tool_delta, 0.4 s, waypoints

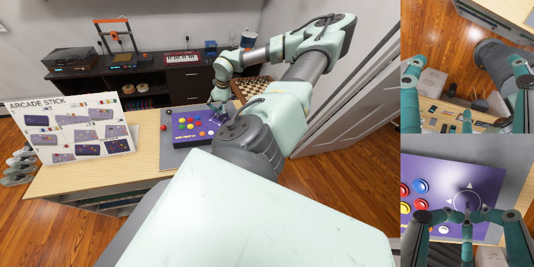R 96 475 518, 0 100 0, 97 0 -23, 9, tips 0 -13 132, 12 6 131, -9 6 132. L -432 132 -84, 0 100 0, 46 0 89, 142, tips 0 82 147, 71 -41 147, -71 -41 147. Base. Head -62 52. Camera 605, 0 79 62, 100 0 0

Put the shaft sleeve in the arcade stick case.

R497502510500500500491t500504498i495496496m506496496 L500500500500500500500 B500500500 E501500
